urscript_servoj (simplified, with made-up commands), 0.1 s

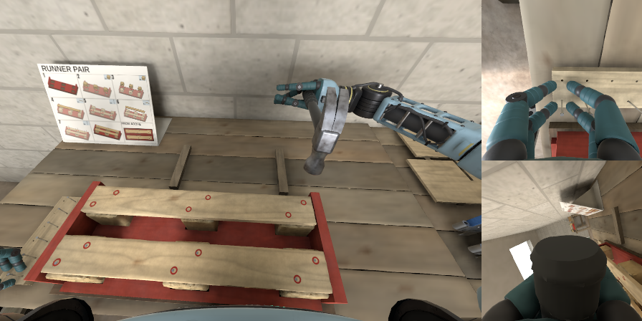R joints 88 56 -94 83 5 51 -80, 579 -118 257, 21 98 0, -31 7 -95, 0, tips 19 22 128, 19 31 141, -19 12 140, -19 -12 140. L joints 92 133 -103 115 -93 82 -21, 182 559 13, 0 -5 -100, 100 -5 0, 13, tips 19 14 131, 19 -15 131, -19 -14 131, -19 15 131. Torso joints 623. Base. Head 0 50. Camera 129 1 506, 64 0 -77, 0 -100 0
right: servoj([1.5306, 0.9702, -1.6419, 1.4424, 0.0824, 0.8858, -1.3889])
right: rq_move(255)
right: set_thumb([0.019, 0.022, 0.128])
right: set_index([0.019, 0.031, 0.141])
right: set_middle([-0.019, 0.012, 0.140])
right: set_ring([-0.019, -0.012, 0.140])
left: servoj([1.6133, 2.3260, -1.7949, 2.0118, -1.6302, 1.4262, -0.3629])
left: rq_move(225)
left: set_thumb([0.019, 0.014, 0.131])
left: set_index([0.019, -0.015, 0.131])
left: set_middle([-0.019, -0.014, 0.131])
left: set_ring([-0.019, 0.015, 0.131])
set_torso([0.623])
set_base([0.000, 0.000, 0.0000])
set_head([0.0016, 0.8801])

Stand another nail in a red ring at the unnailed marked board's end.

right: servoj([1.5492, 0.9711, -1.6575, 1.4458, 0.0754, 0.8828, -1.3381])
right: set_thumb([0.019, 0.056, 0.090])
right: set_index([0.019, -0.031, 0.119])
right: set_middle([-0.020, 0.002, 0.138])
left: servoj([1.6135, 2.3255, -1.7972, 2.0096, -1.6307, 1.4240, -0.3646])
left: rq_move(240)
left: set_thumb([0.019, 0.009, 0.131])
left: set_index([0.019, -0.010, 0.131])
left: set_middle([-0.019, -0.009, 0.131])
left: set_ring([-0.019, 0.010, 0.131])
set_base([0.000, 0.000, 0.0004])
set_head([0.0004, 0.8805])
